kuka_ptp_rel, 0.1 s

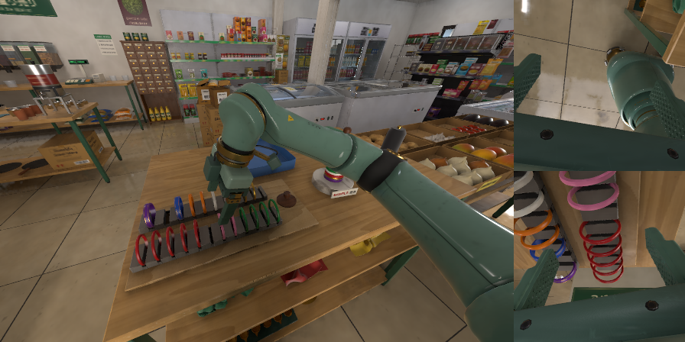R joints 99 27 -64 107 -130 115 123, 514 -42 148, 12 33 -94, -98 -9 -16, 87. L joints 168 68 -129 109 163 -130 83, 433 379 230, -1 0 -100, 0 -100 0, 110. Torso joints 191. Base. Head -20 34. Camera 219 -30 421, 78 -28 -56, -34 -94 0

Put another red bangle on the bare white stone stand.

R: PTP_REL {A1 -1.97, A2 -1.59, A3 0.08, A4 -0.90, A5 -0.98, A6 -1.88, A7 1.79}
L: PTP_REL {A1 0.00, A2 -0.08, A3 0.01, A4 0.02, A5 0.02, A6 0.04, A7 0.04}
